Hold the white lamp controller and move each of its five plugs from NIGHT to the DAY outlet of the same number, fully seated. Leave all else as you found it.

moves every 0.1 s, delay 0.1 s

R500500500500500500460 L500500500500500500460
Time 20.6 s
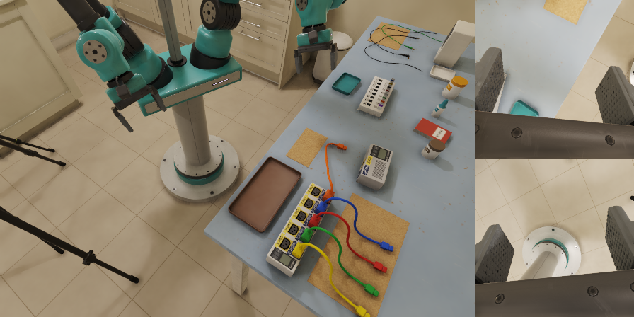C554 R440632381539586466422512439094 L565631431517585451413536533094

R507501496500498499460 L496504490501499501460
R517503489499494498460 L490510474502498503460
R526506482498490497460 L485515460503496503460
R531506479498488496460 L483517454504494502463
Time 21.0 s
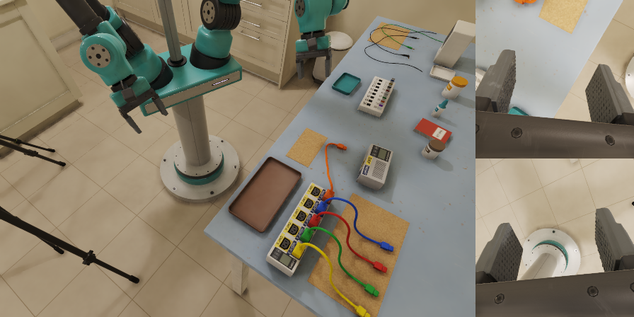C554 R444633377543585468426513434070 L562634424515587453411533532067

R534507477498487495460 L483518451504491501500
R534506478498487495460 L483518451503489500500
R533506478498487495460 L485518452501487498500
R534506478498487495462 L486518452499485496500
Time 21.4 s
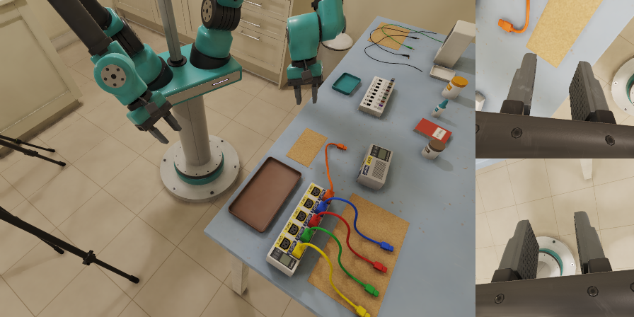C554 R459636368553581474440514421034 L554641403521589460407531521035

R534506477498487496500 L488517454497484494500
R533505478498487496500 L490515459495483493500
R533506478498487495500 L492514462494483493500
R534506478497487495500 L494512466492484493500
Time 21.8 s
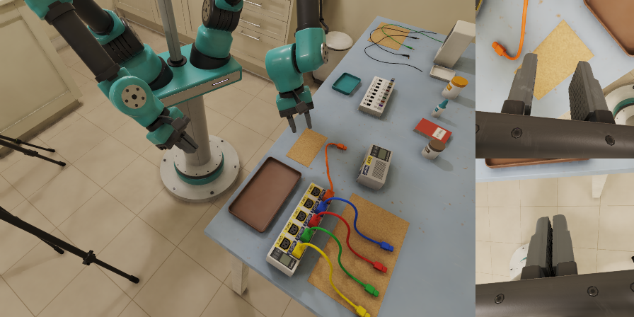C554 R472639359561577482455515412003 L549648386535586462407538500035

R534507478497487495500 L496512470490485493500
R534507479498487495500 L497511474489485494500
R534507479498487495500 L498509476488486494500
R533507479498487495500 L499508478487487494500
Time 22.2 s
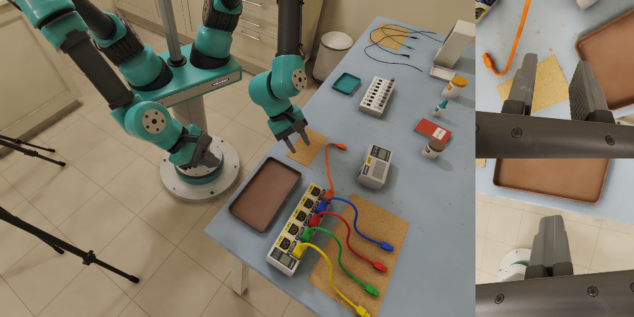C554 R488642349569572493477513404000 L547654371553575461415544470035

R533508479498487495500 L500508480486488494500
R534509480498487495500 L501508482486489494500
R534509480498488495500 L502507484485489495500
R533509480498488495500 L502507485484490495500
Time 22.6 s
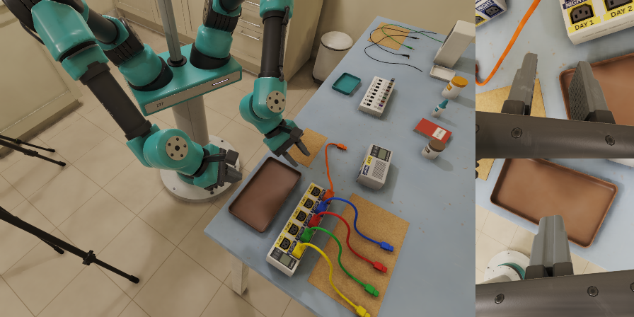C554 R503646340574567505497511401000 L547657362566562457426541447035

R533510481497487495500 L502506486483492496500
R534511481497487495500 L503506487483493496500
R534511482498488495500 L504505489482493497500
R534512483498488495500 L503506490482494498500
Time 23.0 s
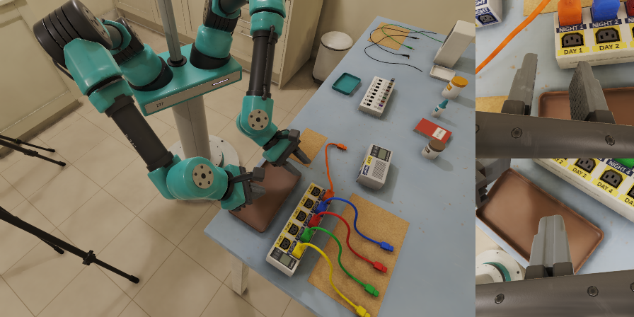C554 R517650331576563517517507402000 L548660356574547452436529429035

R533514485498488496500 L504504491482496498500
R534516485498487496500 L505504492481496498500
R530516490498489496500 L505504494483497499500
R522514494498491496500 L504503495486499500500
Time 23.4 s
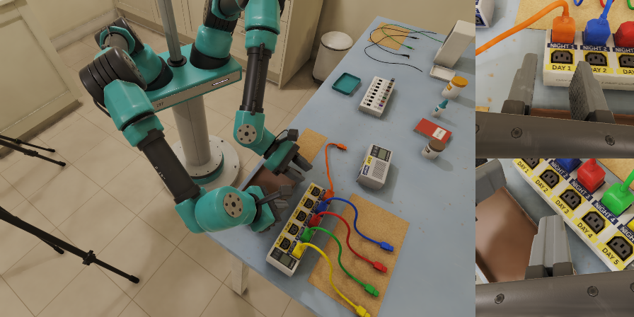C554 R531657324575559530536502407000 L549662352578532446441509420035

R513509497499495497500 L502502497491499500500
R506505499
L500500500499500500500
R500500500500500500500
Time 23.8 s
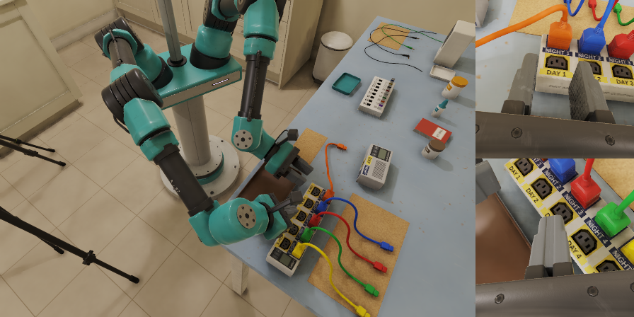C554 R536660323575557534541500409000 L550662351579526444442500419035

hold
hold
R506503497 L505502494
R517507494 L512506485
R522512493500499500500 L518508480
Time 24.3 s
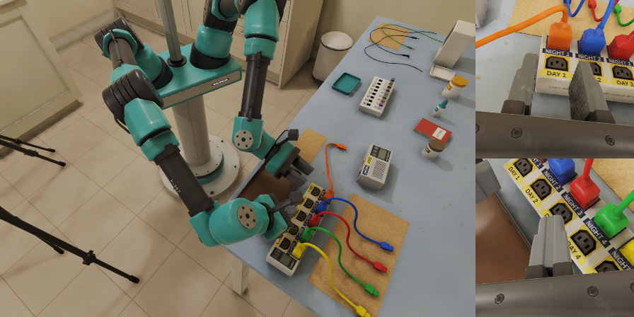C554 R537660323575557534541500409000 L551663350579526444442500419035

R516513496 L522506481
R509514499 L524503483
R505513500 L521502485500500500500
R502514500 L518501488
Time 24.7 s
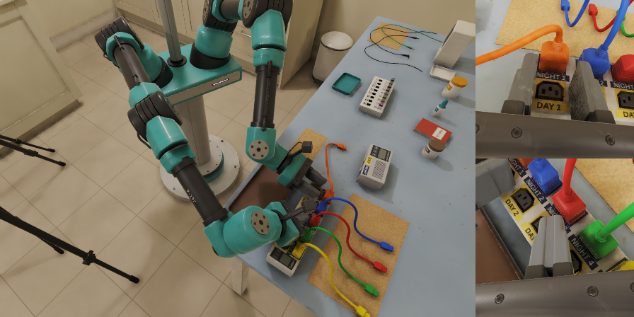C554 R544665321574557535542500409000 L560665342579526444442500419035

R500515500 L512501492
R500519501 L507500495
L503500498
hold
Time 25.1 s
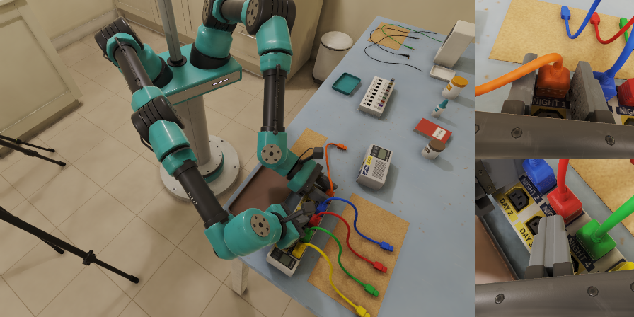C554 R544666320575556534542499409000 L565665338579526444442500418035

hold
L500500500500500500465
hold
hold
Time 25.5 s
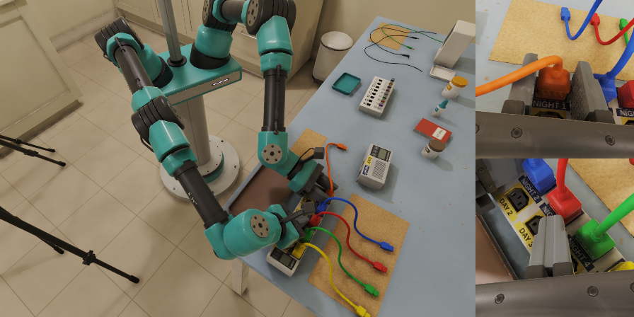C554 R544666320576556534542499409000 L566665338579526444442500418031

hold
hold
L500498499
L500494499
L500488499
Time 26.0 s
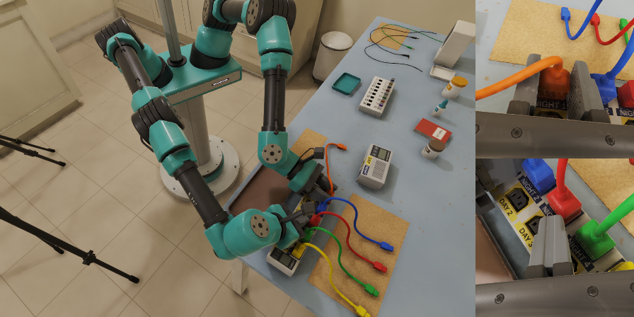C554 R544666320576556534542499409000 L566665338579526444442500418029

L500482499
L495480503
L487488509
L483500511
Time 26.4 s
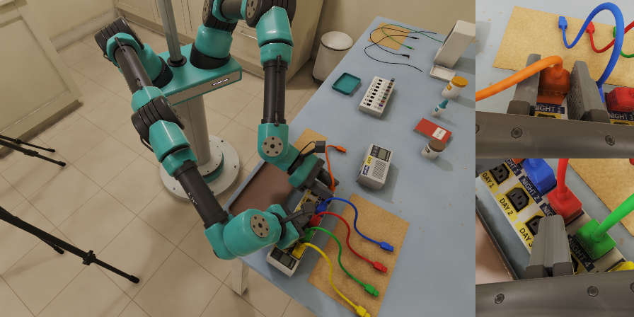C554 R544666320576556534542499409000 L564659339579526444442500418029

L484505510
L490505507
hold
hold
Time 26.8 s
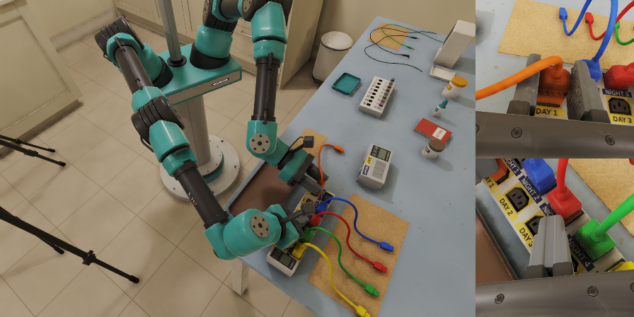C554 R544666320576556534542499409000 L558660343579526444442500418029

hold
hold
L500501499
L500502499
hold
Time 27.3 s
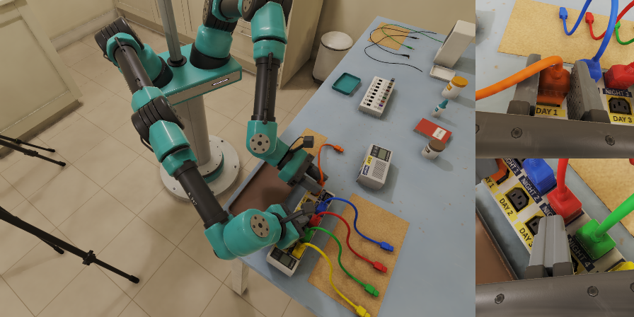C554 R544666320576556534542499409000 L559660343579526444442500418029

hold
hold
L501502500
L501506500
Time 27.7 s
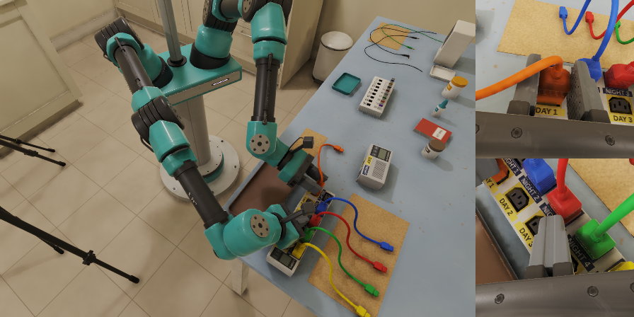C554 R544666320576556534542499409000 L558660343579526444442500418029

L500510500
hold
L500504499
hold
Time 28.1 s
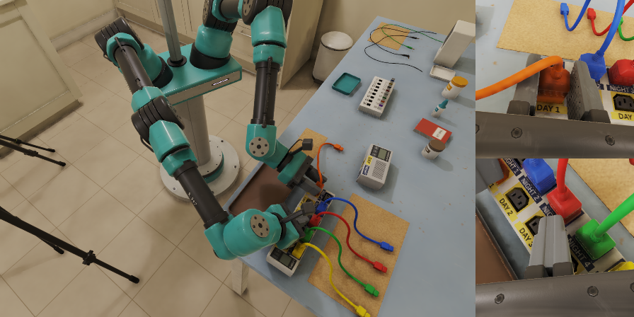C554 R544666320576556534542499409000 L559663343579526444442500418029

hold
L500507500
L500512500
L500514499
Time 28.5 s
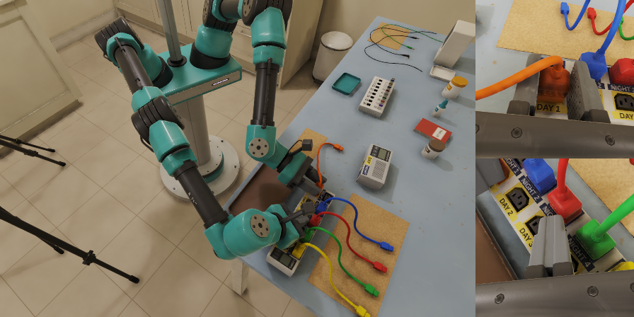C554 R544666320576556534542499409000 L559664343579525444442500418029

L500515499
L501517499
L501518500
hold
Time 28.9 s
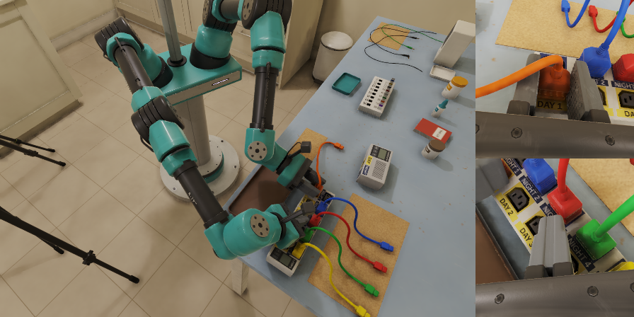C554 R544666320576556534542499409000 L559665343579524444442500418029

L500514499
L500508499
L500501499
L500499500
hold
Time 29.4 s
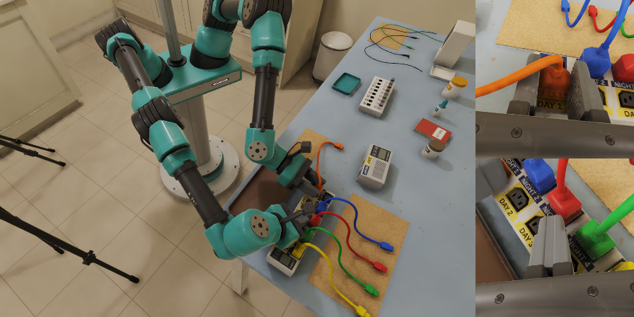C554 R544666320576556534542499409000 L559665343579525444442499418029

hold
L500500500500500500500
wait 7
L500501500500500500510
L500501500500500500506
hold
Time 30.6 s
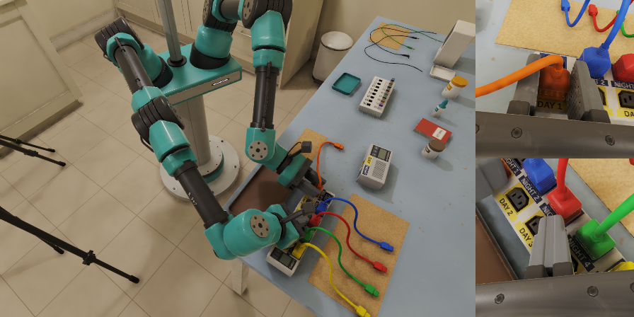C554 R544666320576556534542499409000 L559665343579525444442499418029

hold
L499500500501500501500
L490501505504500504500
L482501509506500508500
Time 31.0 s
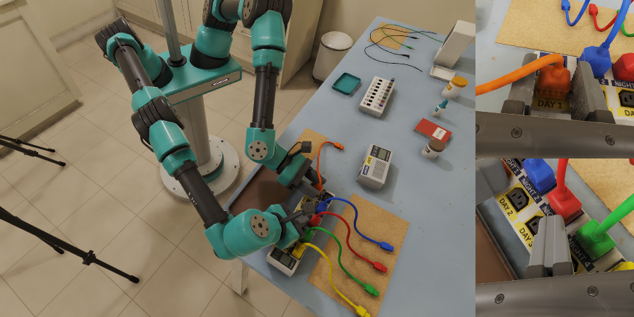C554 R544666320576556534542499409000 L558666343579526444442500418035

L481499509508499511500
L483498505509499514500
L485497498510500515500
L487498491510500515500
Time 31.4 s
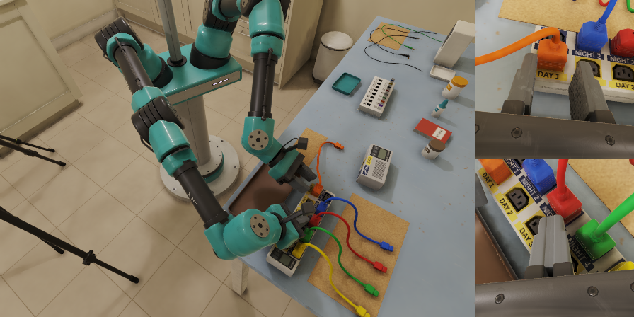C554 R544666320576556534542499409000 L551665347574543448443500418035

L490497486510500515500
L493497484510500515500
L497498485510500515500
L501499485510501516500
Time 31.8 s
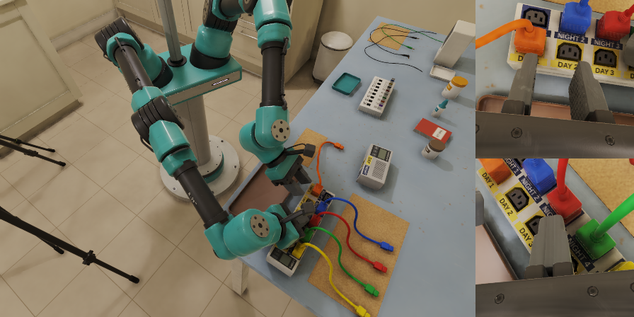C554 R544666320576556534542499409000 L546663342563565457443500418035

L505499487510501516500
L508499489509500515500
L511501490508500513500
L512502491506501510500
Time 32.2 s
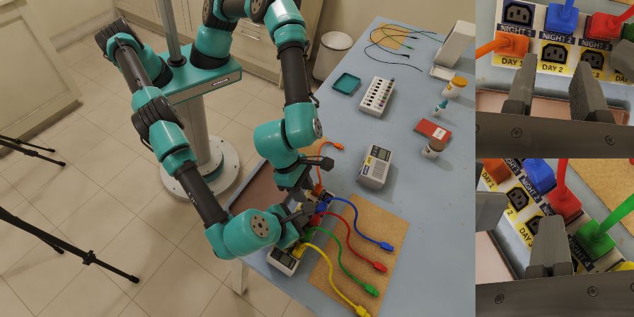C554 R544666320576556534542499409000 L547662337546583468443500418035

L508503495504501506500
hold
hold
L501501499
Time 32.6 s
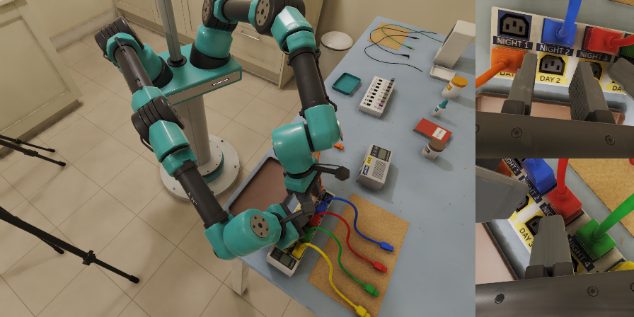C554 R544666320576556534542499409000 L550663335538589473442500418035

L506501496
L511503492
L516507489
L517509488
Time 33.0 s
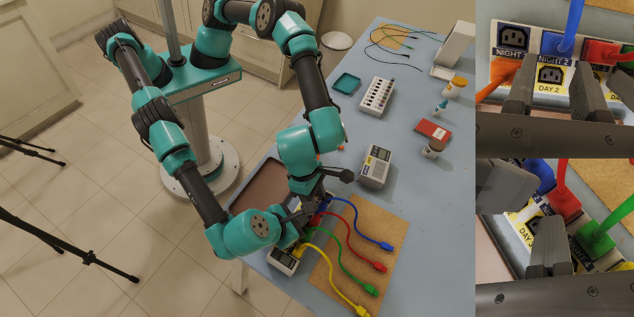C554 R544666320576556534542499409000 L553664332538589473442500418035

L513509491
L507507494
L503504497
L501502499
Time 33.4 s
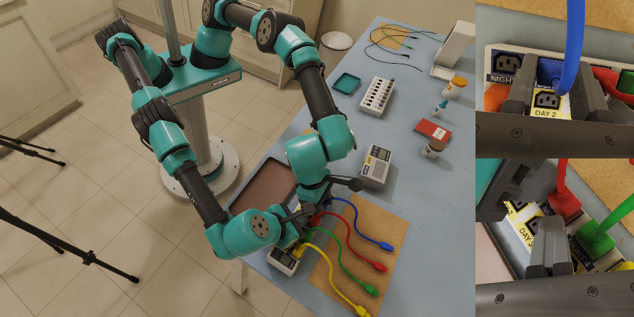C554 R544666320576556534542499409000 L558667329538589473442500418035

hold
hold
L500501500500500500465
hold
hold
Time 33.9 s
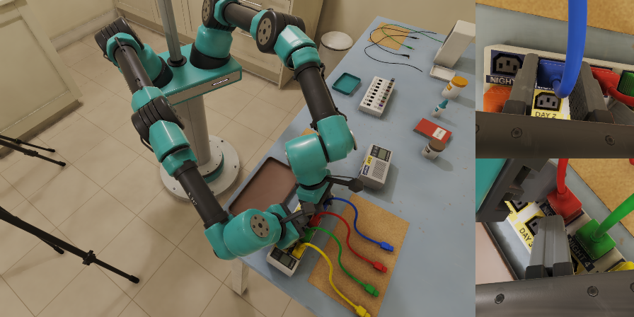C554 R544666320576556534542499409000 L558667329538588473442500418030

hold
L500500499
L500496499
L500491499
L500485499
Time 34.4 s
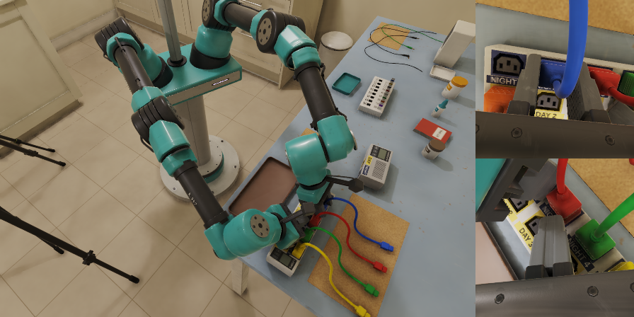C554 R544666320576556534542499409000 L558667329538589474442500418029

L499480500
L493480504
L485490509
L483502512
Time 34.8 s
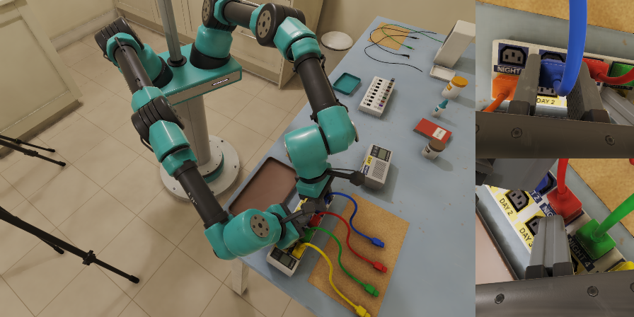C554 R544666320576556534542499409000 L556661330538588473442500418029

L485505510
L492505506
hold
hold
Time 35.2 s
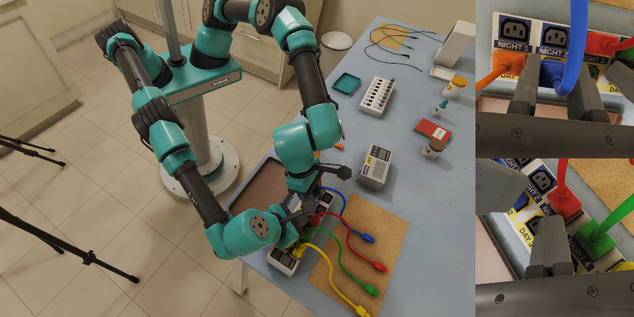C554 R544666320576556534542499409000 L551662334538588473442500418029

hold
L500502500
L499503500
L500507500
L500509499
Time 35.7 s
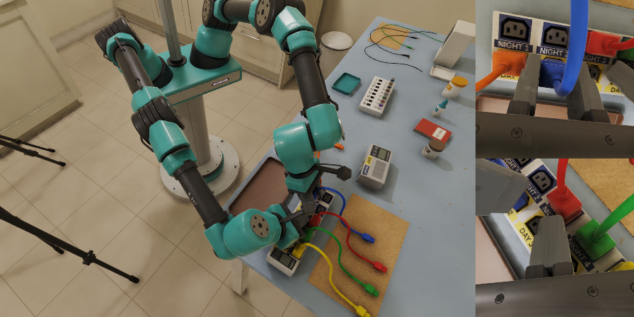C554 R544666320576556534542499409000 L551662334538589473442500418029

L500507499
hold
hold
L500507500
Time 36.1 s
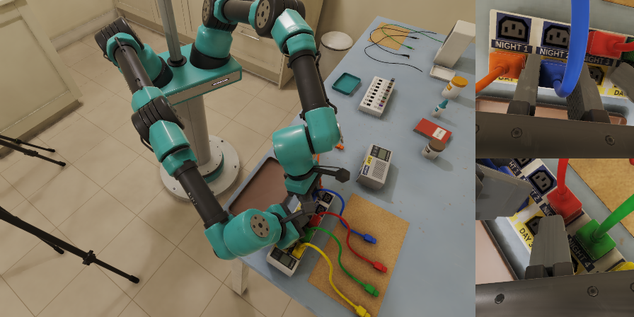C554 R544666320576556534542499409000 L551664334538588473442500418029

L500512500
L500515499
L500517499
L500520499
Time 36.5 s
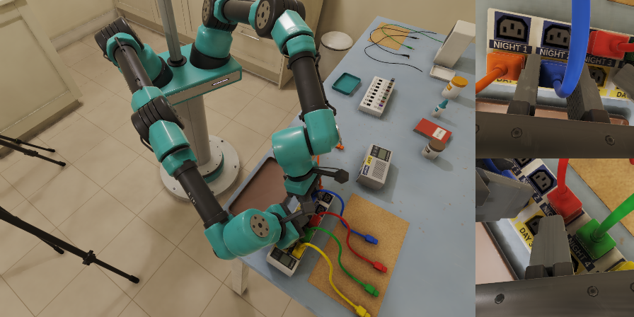C554 R544666320576556534542499409000 L551666334539588473442500418029

L500521499
L500518500
R501518503 L499517500
R501513503 L499509500
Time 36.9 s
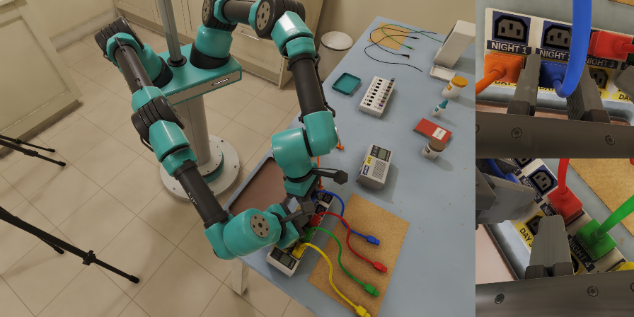C554 R544666320576556534542499409000 L551667334539588472442500418029

R501507503 L499500499
R501505503 L499499500
L499498500
R501505501
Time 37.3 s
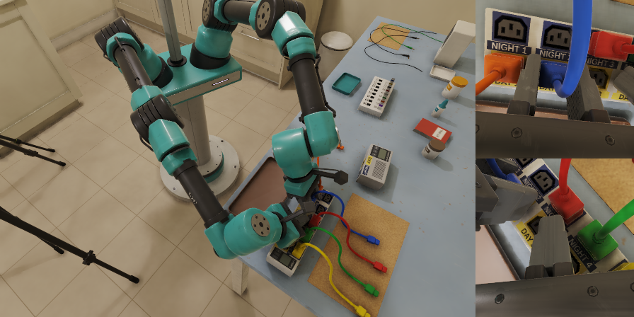C554 R544666320575557535542500409000 L551667334539588473442500418029

hold
hold
L499498499501501501510
L499498500501501501506
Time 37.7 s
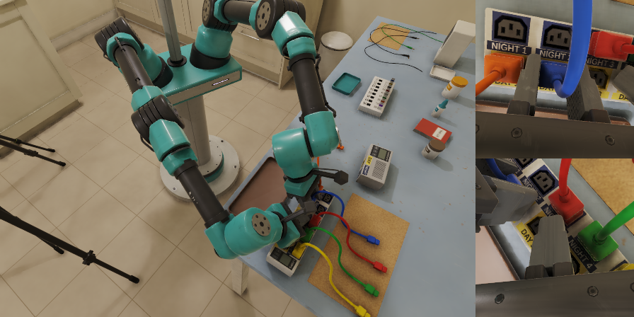C554 R544666320575557534542500409000 L551667334538588473442500418029

L500499500500500500500
hold
R500504500 L499499501
R497500496500503501500 L493494505
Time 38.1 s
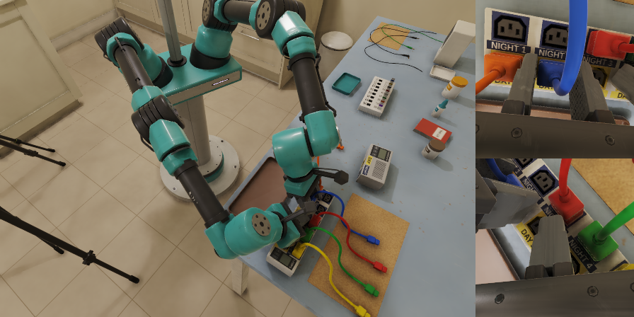C554 R544666320575557534542500409000 L551667334538588473442500419035

R493495491500505500500 L486489508
R488493483500506499500 L482488508500500499500
R485495477500506499500 L481491503
R488500481500506500500 L479495489499500499500
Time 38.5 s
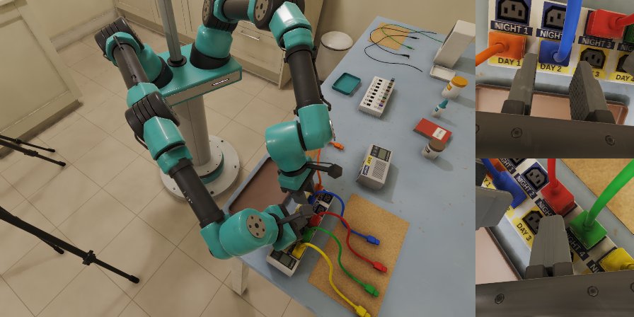C554 R542664317577557530537500407000 L546663337539588473442500419035

R494503489501505500500 L482499476499500499500
R498505495500504499500 L492502476499500499500
R498508498 L506503480499500498500
R500509500500501500500 L519503482
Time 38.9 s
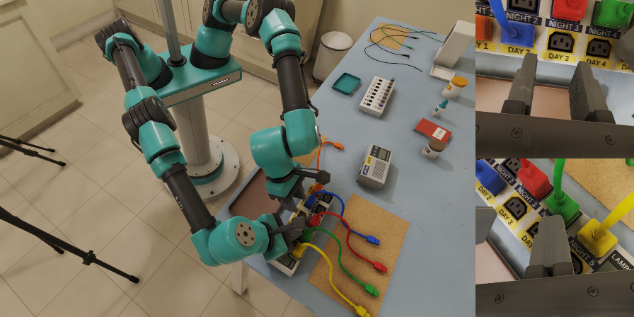C554 R538666311579556525530500405000 L539662330540587471442500419035

R500512500 L524505483
R501516501 L524507485
R500519502 L519509486
R500520503 L513510490
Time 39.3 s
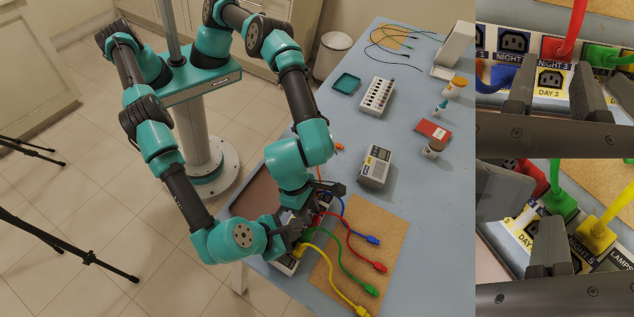C554 R538666310580555523529499404000 L547663323541587471442500419035

R501520503 L507508495
L503505497
hold
hold
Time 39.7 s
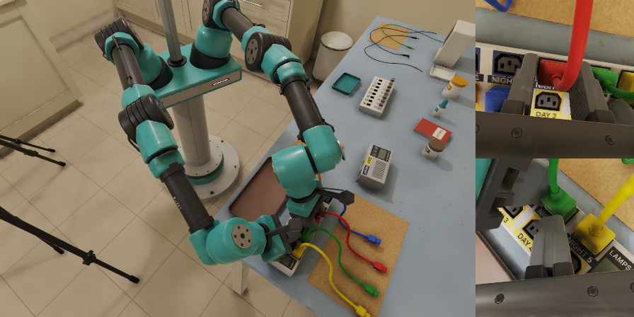C554 R537666310581554523529499404000 L551666320541586471442500419035

hold
hold
hold
L500503500500500501465
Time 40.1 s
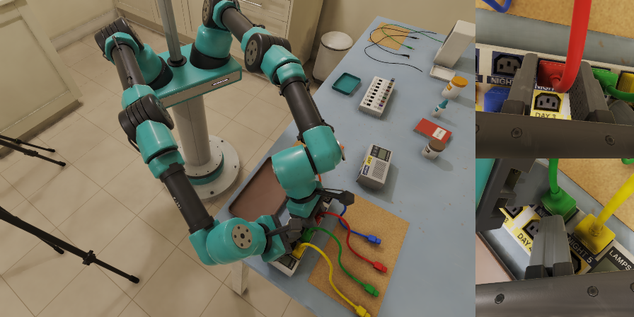C554 R537666310581554523529499404000 L551666320541586471442501418035

hold
hold
hold
L500500499
